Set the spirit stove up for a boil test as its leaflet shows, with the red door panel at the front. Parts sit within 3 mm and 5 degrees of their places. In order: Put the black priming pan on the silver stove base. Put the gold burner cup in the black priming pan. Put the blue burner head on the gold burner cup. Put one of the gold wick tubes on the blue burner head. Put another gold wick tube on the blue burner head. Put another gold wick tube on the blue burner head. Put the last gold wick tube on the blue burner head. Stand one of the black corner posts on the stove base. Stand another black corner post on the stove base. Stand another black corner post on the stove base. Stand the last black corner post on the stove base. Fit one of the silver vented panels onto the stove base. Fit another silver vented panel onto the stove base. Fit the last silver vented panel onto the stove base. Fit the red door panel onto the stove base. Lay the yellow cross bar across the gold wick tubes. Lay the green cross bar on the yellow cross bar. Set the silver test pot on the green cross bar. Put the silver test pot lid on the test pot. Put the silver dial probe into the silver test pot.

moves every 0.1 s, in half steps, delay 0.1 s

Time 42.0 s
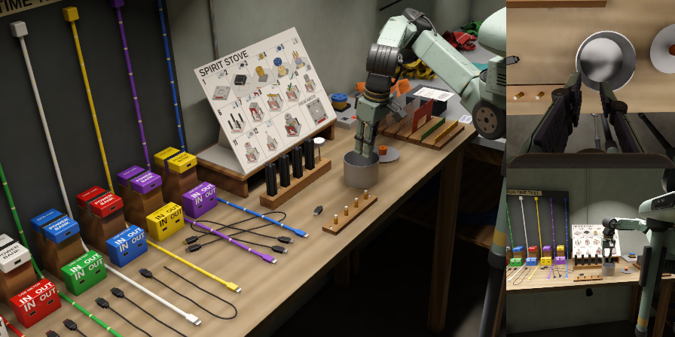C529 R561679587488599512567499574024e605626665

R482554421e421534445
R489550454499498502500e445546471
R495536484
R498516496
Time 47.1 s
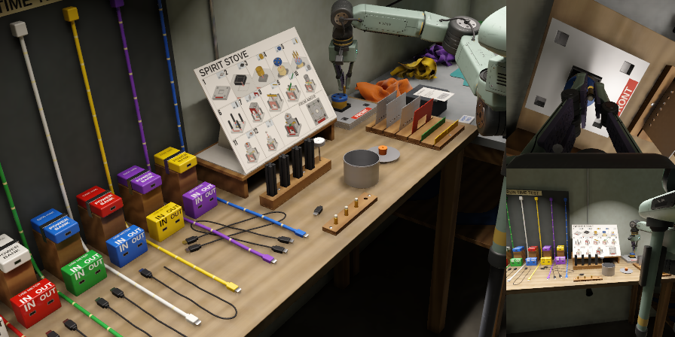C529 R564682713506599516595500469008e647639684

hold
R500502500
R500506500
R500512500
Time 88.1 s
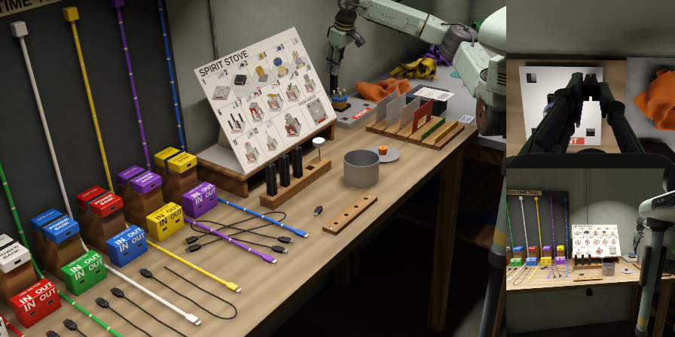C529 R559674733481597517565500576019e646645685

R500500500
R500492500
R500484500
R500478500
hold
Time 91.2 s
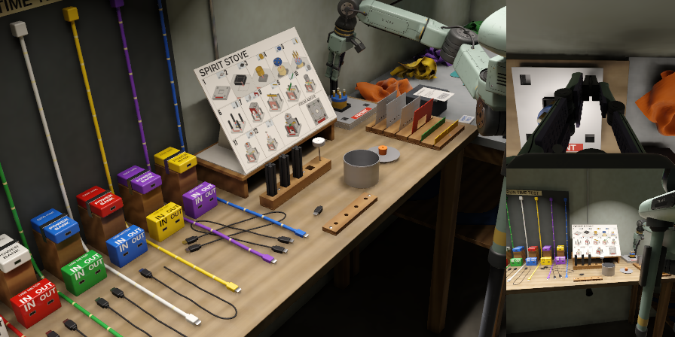C529 R559679734481597516565500576019e647648686

hold
R500502500
hold
R502488501
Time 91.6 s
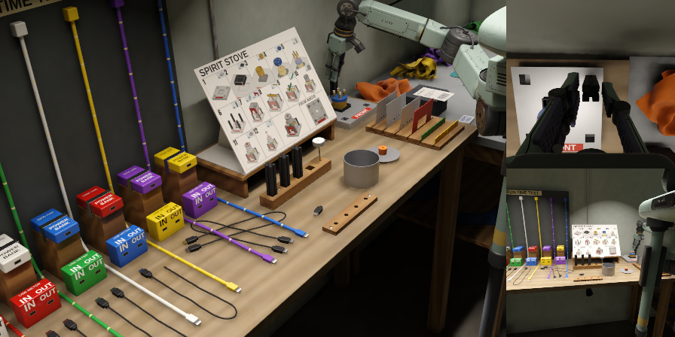C529 R559680733482597516565500576029e647648686

R500470500
R502462491
R505470476
R511478453498500499509
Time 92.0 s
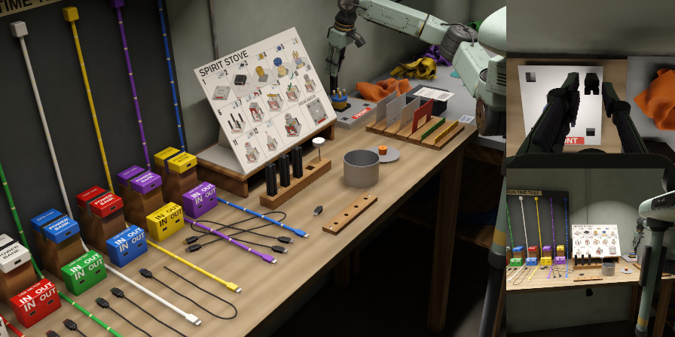C529 R559674732482597516565500576029e647645685

R517478425497500498500e527498500
R520474400495500494500e530492497
R522472384495500494500e536464489
R520474377493500492500e534452485
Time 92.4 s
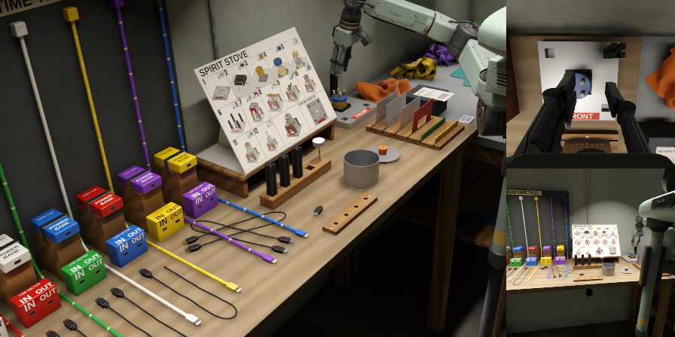C529 R562669715484598514565500576038e652644685

R518478373492500491500e520462487
R512482374492500491500
R506486372492500491500
R492490374490500490500
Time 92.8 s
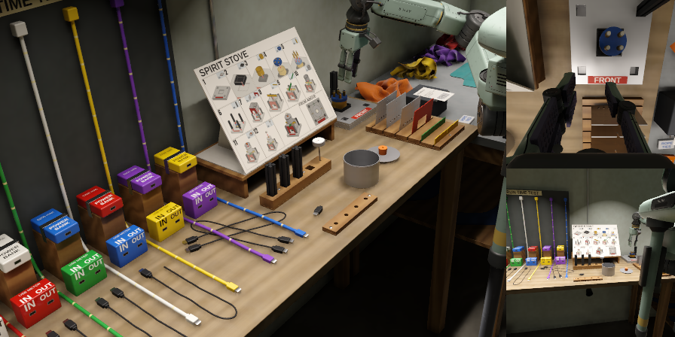C529 R565665691489599511565499576038e657635682

R478498370490500490500
R461506375490500493500
R448510380490500493500
R438510386492500494500
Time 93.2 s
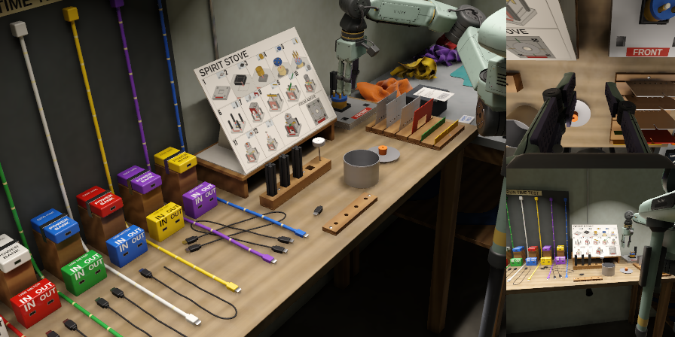C529 R560665662495600505566500575038e648631681

R435508391495500496500e400492482
R432508391497500498500
R429508391
R426506392498498499500
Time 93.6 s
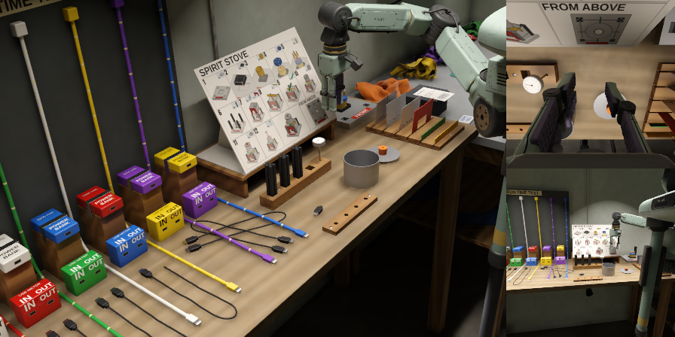C529 R546667639499600502566499575038e628628677

R427506395
R425506393497500500500
R427506395
R434504402
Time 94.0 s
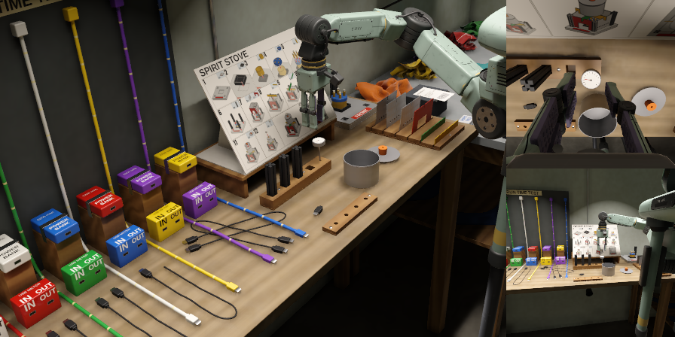C529 R530668616500600501565499576038e606626666

R441504415499500502500
R454506438
R472510464
R488510486
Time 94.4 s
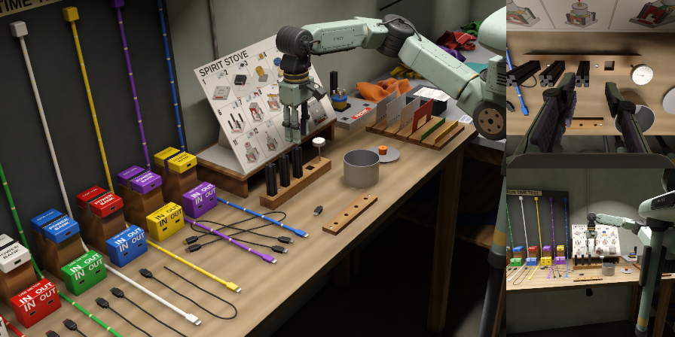C529 R519669600500600501565499576038e590626653

R495506496
hold
hold
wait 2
R500514500
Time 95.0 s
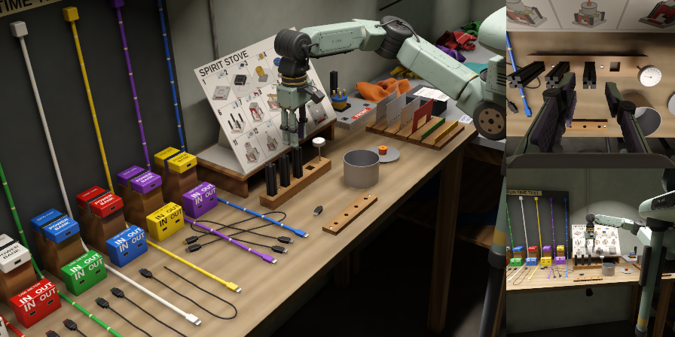C529 R518670599500600500565500576038e589626652

R498528499
R497532500
R497528500
R500524500
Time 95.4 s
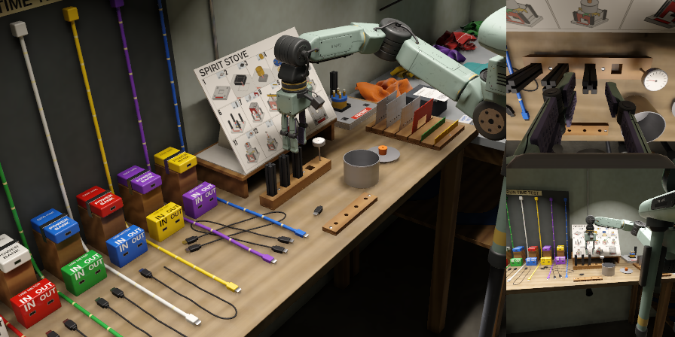C529 R517675599500600500565500576038e588628653

R500520500500500500474
R500514500
R500510500
hold
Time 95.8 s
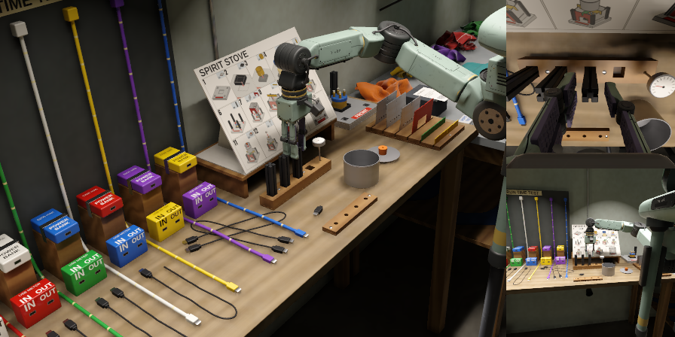C529 R517679599500600500565500576034e588630654

hold
hold
hold
hold
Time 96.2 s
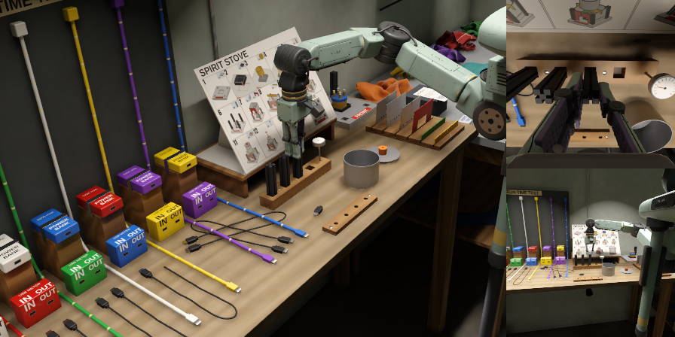C529 R517680599500600500565500576020e588631654

R500500500500500500490
R500496500
R500480500
R500460500
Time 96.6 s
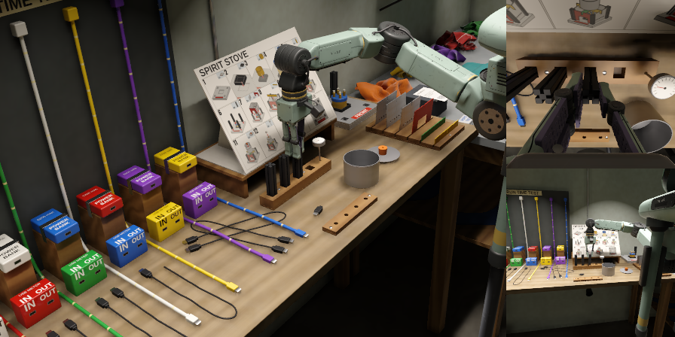C529 R517680599500600500565500576019e588630654

R500446500
R502436504
R511418518
R525408539
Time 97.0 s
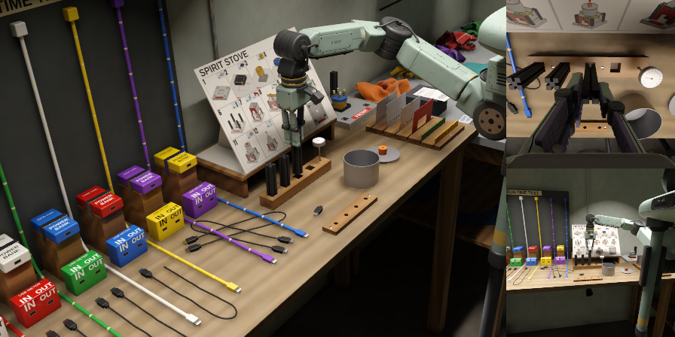C529 R517671599500600500565500576019e589626652

R542416567
R556434585e567470541
R564456598e579482552
R566472602e582494554
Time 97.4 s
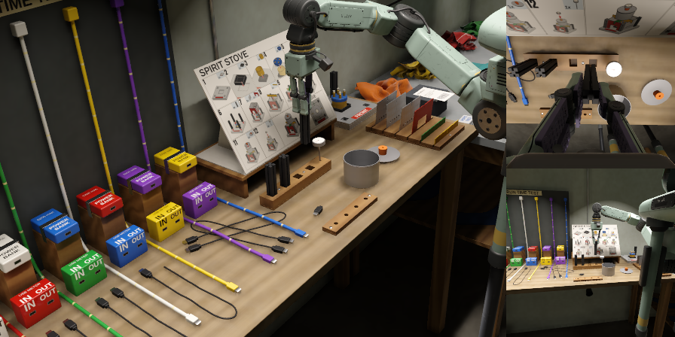C529 R525652612499600500565501576019e599619657

R570486606
R573494605
R575500607
R574506604
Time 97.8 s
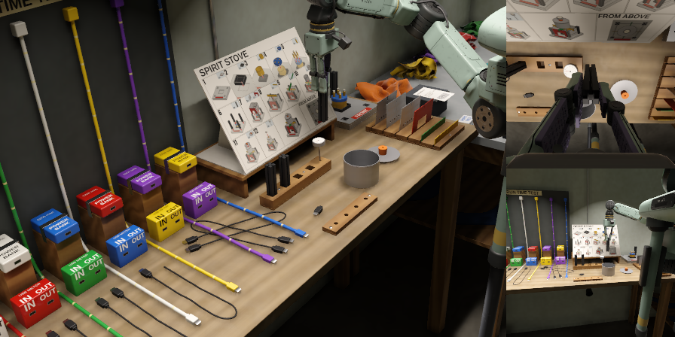C529 R540648633499600500565501576019e617620669

R573514603
R573518605
R569524607e584530528
R565530607e590508513
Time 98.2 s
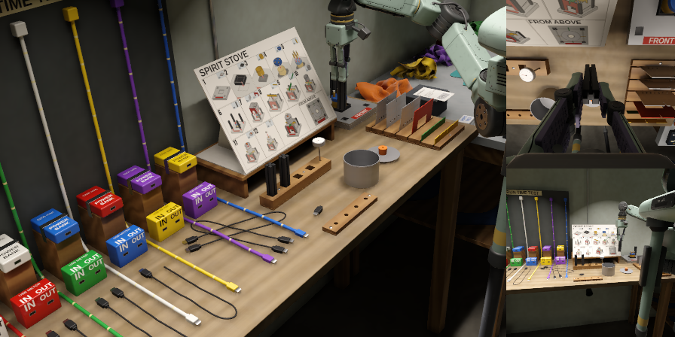C529 R556650655499600500565501576019e636626678

R558532606e582508507
R553534605e564522508
R550538610e559512502
R544538611e550504497
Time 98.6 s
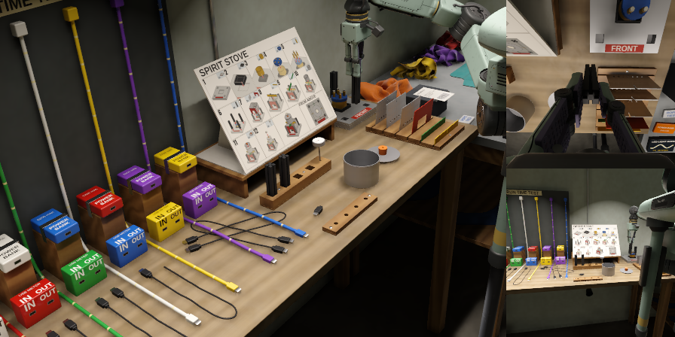C529 R569657678499600500565501576019e653630680

R543538613e539514502
R538540609
R529534595
R523528575
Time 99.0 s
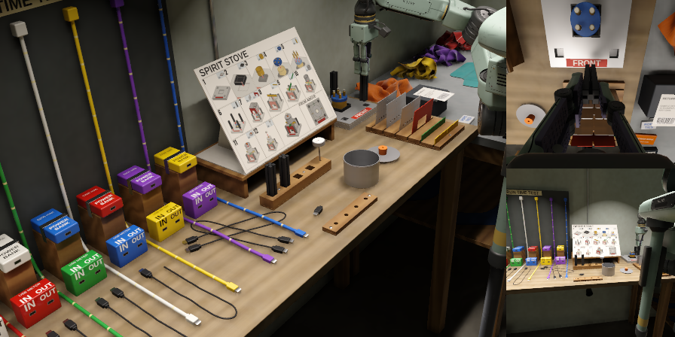C529 R578664699500600499565501576019e662633681

R514526548
R505522524
R500512507
R500504500
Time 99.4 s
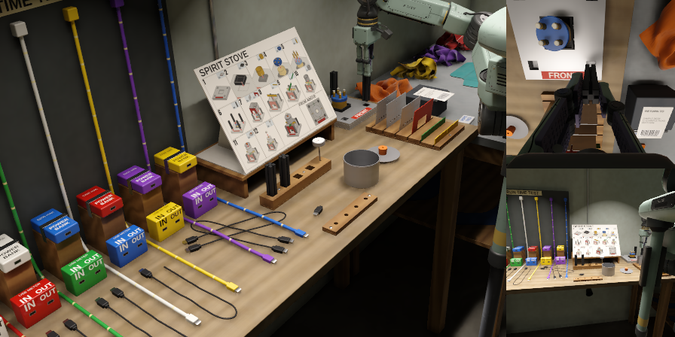C529 R582670713500600500565500576019e663637682

hold
hold
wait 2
R500506500
R500510500
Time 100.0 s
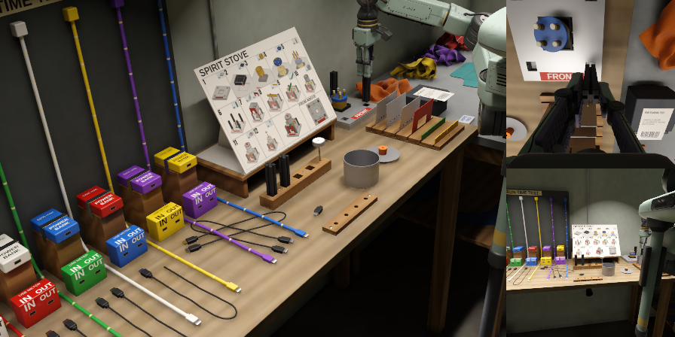C529 R582671713500600500565500576019e663637682

R500514500
R500512500
R500514500
R500514500
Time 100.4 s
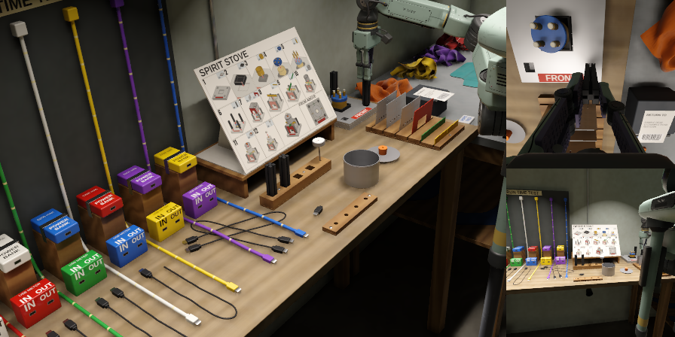C529 R582674713500600500565500576019e664639682

R500510500
hold
hold
hold
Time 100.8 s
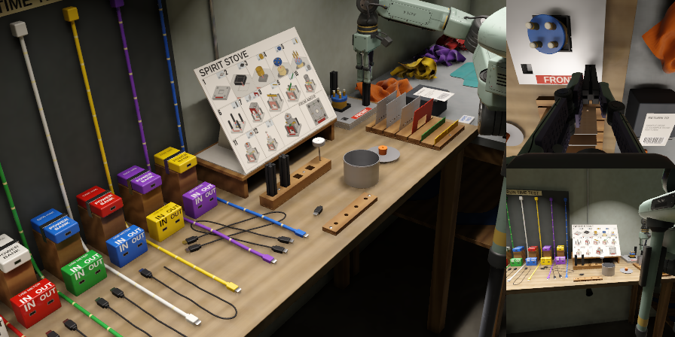C529 R582676713500600500565500576019e664640682

R498510499
R498518499
R500520500
R499514502
R500508500
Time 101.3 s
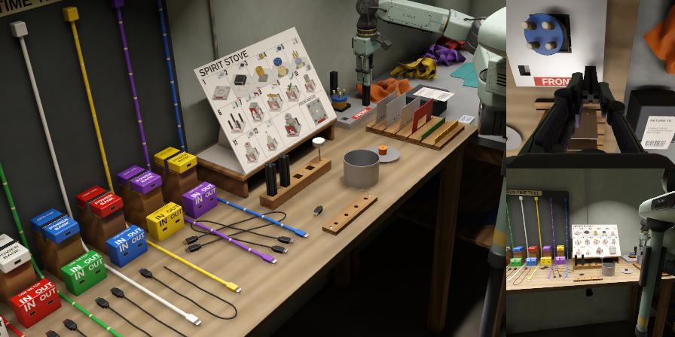C529 R582679713500600500565500576019e664641683

hold
hold
hold
R499504502500500500510
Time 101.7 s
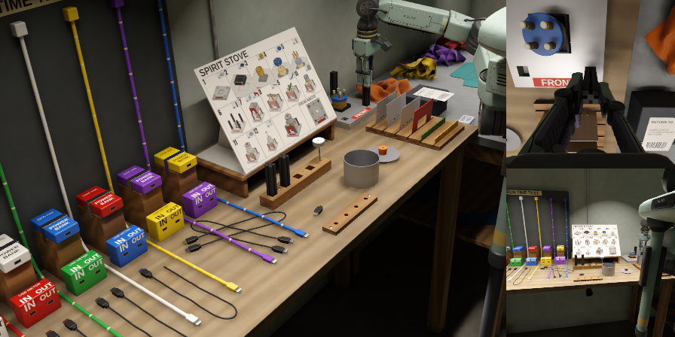C529 R582680713500600500565500576019e665642683

hold
R500502500
hold
R500488500
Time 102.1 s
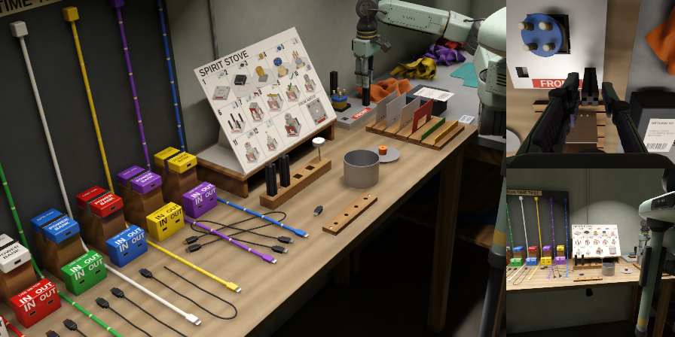C529 R582680713500600500565500576029e664642683

R500470500
R498462493
R493468480
R484472458502500501509
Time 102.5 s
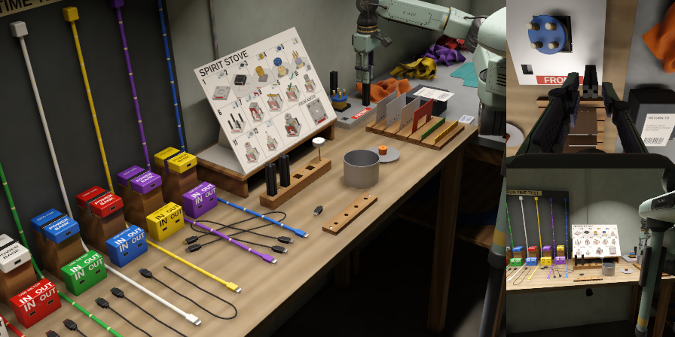C529 R582675713500600501565500576029e664639682

R473468432502500504500
R466464409502500504500
R460462394502500504500
R453464389504500505500
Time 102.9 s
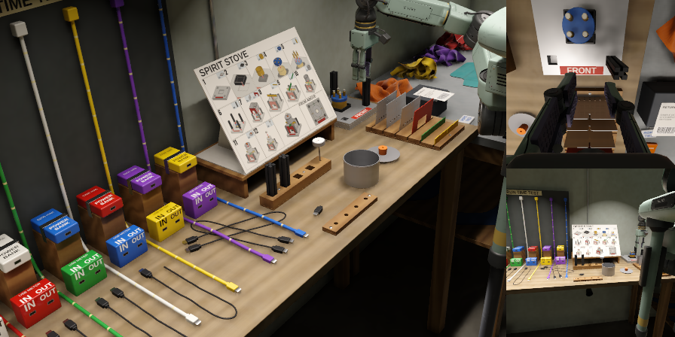C529 R578670702498600502566500576037e663635681

R450468387504500505500
R449476389504500505500
R443484387504500505500e448466489
R439492389504500505500e441464485
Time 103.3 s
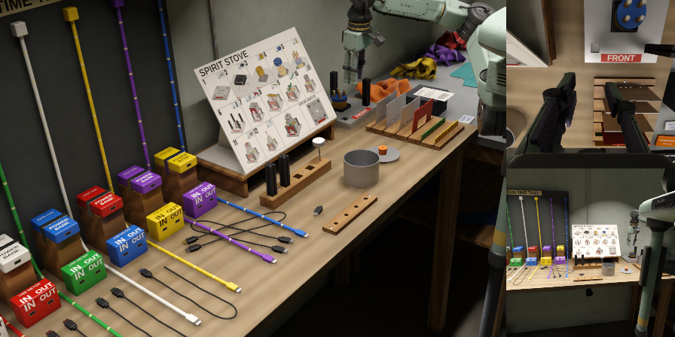C529 R566662676494600506566500575038e656629679

R436498389504500505500e431472485
R435506393504500505500e414502495
R431510393502500507500e404506490
R430514394502500507500e407496480
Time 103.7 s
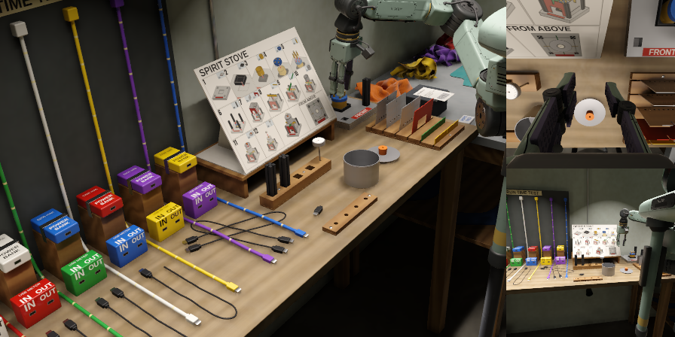C529 R553661652491599510566499575038e640624677

R430514397504500505500e398506476
R431514395502498504500e393512469
R430514397501498506500e401502458
R430512397502500507500e404498448
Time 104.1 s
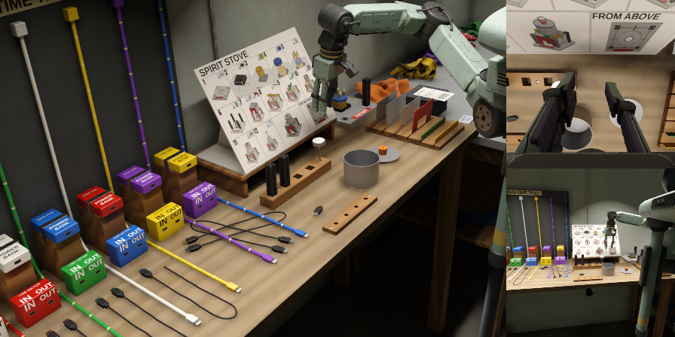C529 R538664629488599512566499576038e618625672

R432510398504500505500e398514443
R430512397504500505500e399516434
R430514397504500505500
R435510403
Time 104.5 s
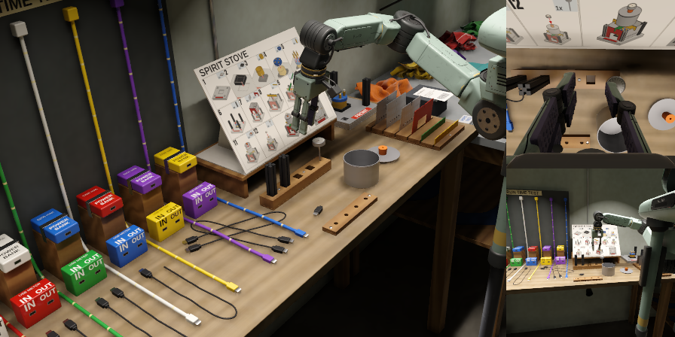C529 R522667607485598514566499575038e596626659

R442508414502500504500
R456508439
R475512466
R490510487499498504500
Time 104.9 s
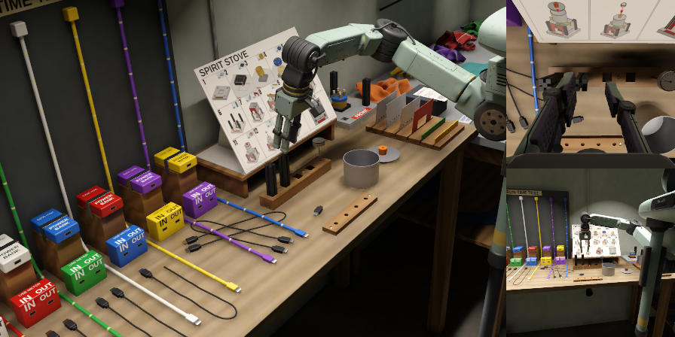C529 R510669589483597516566499575038e582626644

R495506496
hold
R499500502500500500500
hold
